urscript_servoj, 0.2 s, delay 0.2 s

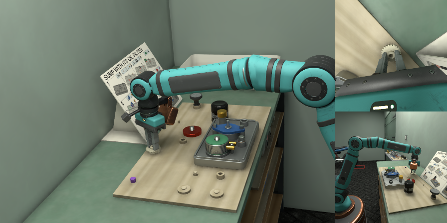R joints 14 19 82 0 79 113, 830 -185 36, 0 0 -100, 80 -60 0, 21. Camera 385 1150 788, 25 -88 -41, -97 -23 -10
servoj([0.2361, 0.3396, 1.4243, 0.0023, 1.3742, 1.9727])
rq_move(207)

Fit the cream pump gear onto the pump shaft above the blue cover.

servoj([0.2567, 0.2782, 1.3632, 0.0023, 1.4966, 1.9524])
rq_move(254)
